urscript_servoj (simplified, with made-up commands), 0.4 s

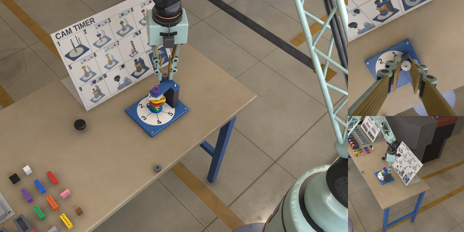R joints 1 36 116 0 28 -146, 706 -13 950, 0 0 -100, -58 -82 0, 24. Torso joints 155. Camera 85 585 1860, 41 -43 -80, -68 -73 5
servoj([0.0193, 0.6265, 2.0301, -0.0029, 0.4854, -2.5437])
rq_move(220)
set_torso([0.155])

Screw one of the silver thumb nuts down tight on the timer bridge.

servoj([0.0191, 0.6267, 2.0299, -0.0030, 0.4858, -2.3946])
rq_move(237)
